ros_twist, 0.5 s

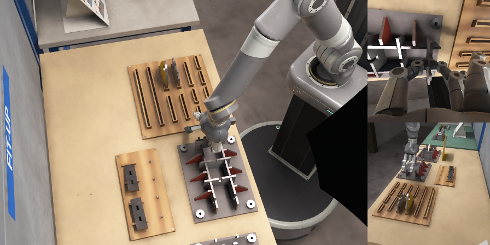R 445 -177 83, -8 -10 -99, -59 -79 13, 0, tips 0 -12 175, 30 107 171, 0 10 178, -30 98 175. Base. Camera 1134 242 1477, -41 -33 -85, -66 75 3

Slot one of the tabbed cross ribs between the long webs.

twist: {linear: {x: 0.000, y: 0.000, z: -0.023}, angular: {x: 0.00, y: 0.00, z: 0.00}}
gripper: {position: 0.000}
thumb: {thumb_x: 0.000, thumb_y: 0.000, thumb_z: 0.000}
index: {index_x: 0.000, index_y: 0.000, index_z: 0.000}
middle: {middle_x: 0.000, middle_y: 0.000, middle_z: 0.000}
ring: {ring_x: 0.000, ring_y: 0.000, ring_z: 0.000}
cmd_vel: {linear: {x: 0.000, y: 0.000}, angular: {z: 0.000}}
